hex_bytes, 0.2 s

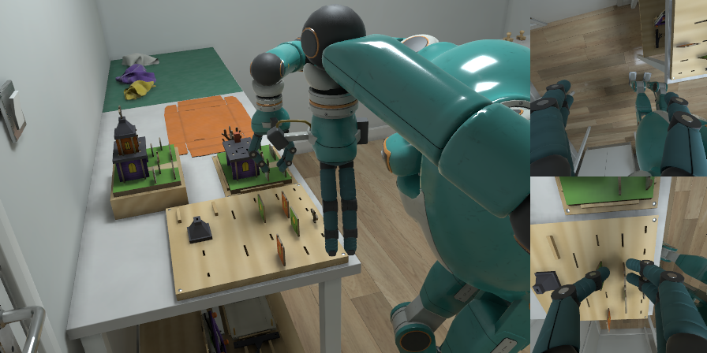R -19 524 1017, -1 100 -1, 97 1 23, 22, tips 0 -21 146, 12 18 147, -12 18 147. L 68 359 548, 0 100 0, 1 0 100, 126, tips 0 75 145, 12 -74 147, -12 -74 147. Base. Camera 631, -4 48 88, 100 7 0

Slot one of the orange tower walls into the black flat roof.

6728658AB800800800E268007F27E78007C57F38007BF7E6800800800800800800000800800800800800800800800800800800800
